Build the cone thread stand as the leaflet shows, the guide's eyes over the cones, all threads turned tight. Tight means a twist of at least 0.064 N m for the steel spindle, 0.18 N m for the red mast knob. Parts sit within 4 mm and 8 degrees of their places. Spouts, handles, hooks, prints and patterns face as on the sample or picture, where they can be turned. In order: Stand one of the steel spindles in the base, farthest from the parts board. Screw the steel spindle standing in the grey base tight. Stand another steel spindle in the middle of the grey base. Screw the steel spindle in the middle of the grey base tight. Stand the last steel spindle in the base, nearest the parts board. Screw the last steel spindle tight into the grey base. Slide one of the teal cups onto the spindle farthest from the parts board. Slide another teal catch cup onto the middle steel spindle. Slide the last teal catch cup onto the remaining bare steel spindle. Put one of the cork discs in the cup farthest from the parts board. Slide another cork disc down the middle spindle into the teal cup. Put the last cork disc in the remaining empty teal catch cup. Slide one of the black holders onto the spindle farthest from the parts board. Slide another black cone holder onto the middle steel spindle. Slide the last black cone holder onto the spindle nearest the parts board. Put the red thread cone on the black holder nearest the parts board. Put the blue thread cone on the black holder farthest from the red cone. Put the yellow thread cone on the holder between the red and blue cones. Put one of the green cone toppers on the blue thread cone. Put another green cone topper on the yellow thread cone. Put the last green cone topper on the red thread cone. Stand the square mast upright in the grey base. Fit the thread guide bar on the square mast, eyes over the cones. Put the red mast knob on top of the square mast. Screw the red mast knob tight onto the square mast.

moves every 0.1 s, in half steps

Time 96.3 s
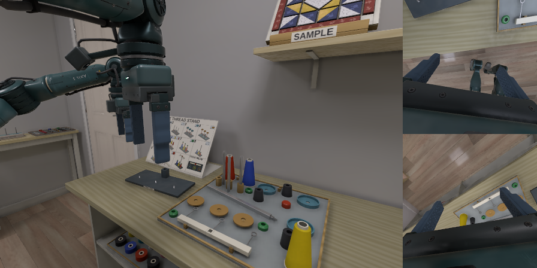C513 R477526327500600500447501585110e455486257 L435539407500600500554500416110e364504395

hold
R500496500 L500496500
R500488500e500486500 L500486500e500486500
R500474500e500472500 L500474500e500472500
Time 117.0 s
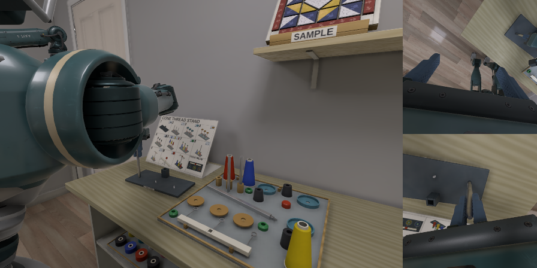C513 R426576464500600500401500513012e469508404 L353501462500600500598500480110e313466403

R504500501499548502500e503490500 Le502500501
R504500501499590502500
R504500501499608502500
R504500501499612502500
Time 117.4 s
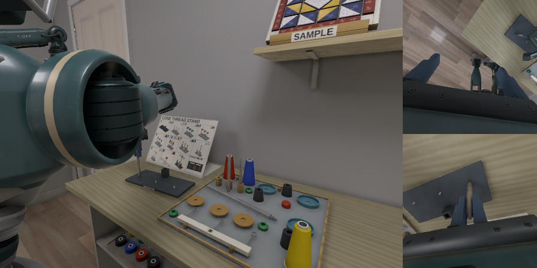C513 R426576464500600500427500569012e468506404 L353501462500600500598500480110e313466403

R504500501499614502500
R504500501499614502500
R504500501499614502500
R504500501499614502500
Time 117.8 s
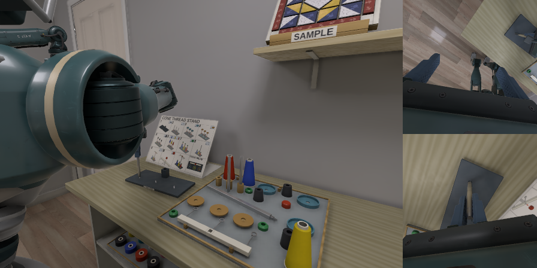C513 R426576464501600500502500600012e468505404 L353501462500600500598500480110e313466403

R504500501499614502500
R504500501499614502500
R504500501499614502500
R504500501499614502500e503490497
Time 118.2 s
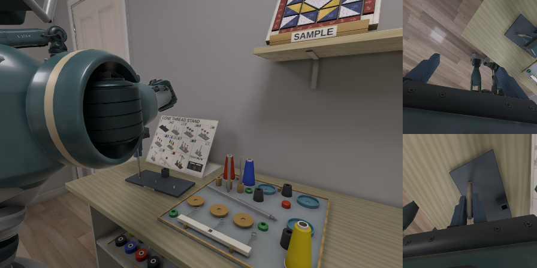C513 R426576464501600500575499566012e468504404 L353501462500600500598500480110e313466403

R504500501499614502500
R504500501497614503500
R503500500497614503500
R503500500497614503500
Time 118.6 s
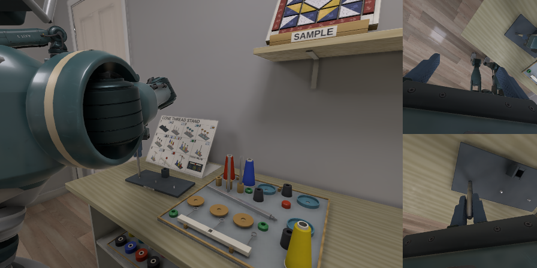C513 R426576464501600500599500489012e467503403 L353501462500600500598500480110e313466403

R503502500497614503500e498488499
R503502500497614503500
R503502500497614503500
R503502500497614503500
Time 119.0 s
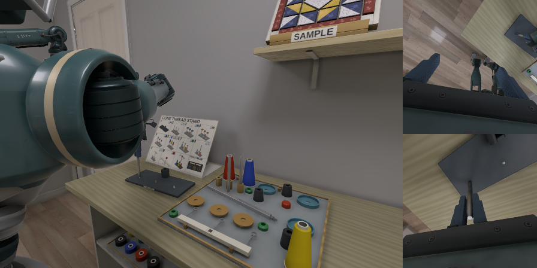C513 R426576464501600500559500419012e466500403 L353501462500600500598500480110e313466403

R503502500497614503500
R503502500499614502500
R503502500499614502500
R503502500499614502500
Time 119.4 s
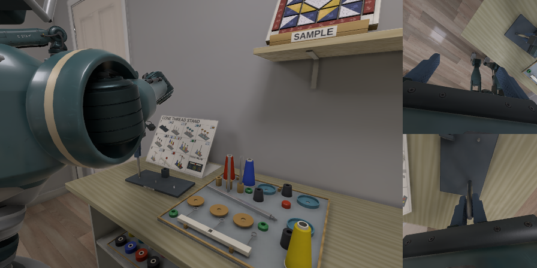C513 R426576464500600500480500402012e465499403 L353501462500600500598500480110e313466403

R504502498499614502500
R504502498499606502510
R504502498499566502500
R502500501499526502500
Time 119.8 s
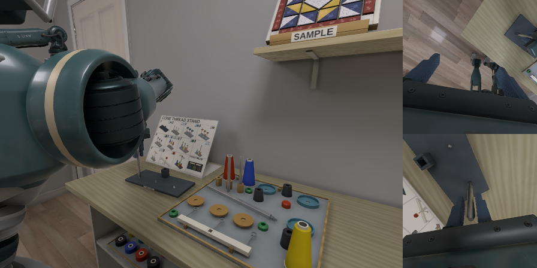C513 R427576464500600500428500431022e464497403 L354501462500600500598500480110e313466403

hold
hold
hold
hold
R500500500502454501500
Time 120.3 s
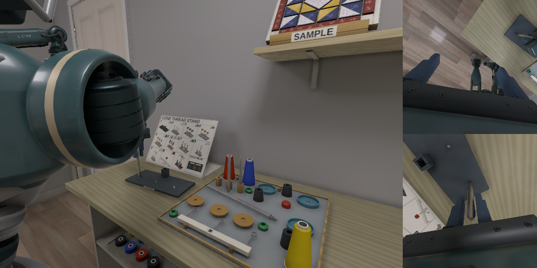C513 R426576464500600500427500431022e464497403 L353501462500600500598500480110e313466403

R500500500502408501500
R501500498503390500500
R500500500503388500500
R500500500501388498500e499506502
